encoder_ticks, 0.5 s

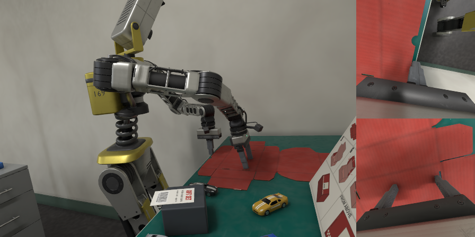R joints 76 -5 -114 67 74 -65 97, 453 54 16, 18 -5 -98, -29 -96 0, 96. L joints 16 50 -49 121 44 -90 -54, 296 217 12, 0 0 -100, -95 30 1, 0. Torso joints 452. Base. Camera 365 -880 379, -19 97 -16, 98 17 -13
2915,1993,752,2806,2890,1309,3154,96,2230,2618,1494,3422,2552,1021,1439,0,452,0,0,2048

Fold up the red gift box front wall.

2895,1986,744,2779,2887,1326,3142,96,2258,2615,1507,3433,2578,990,1441,0,450,0,0,2048
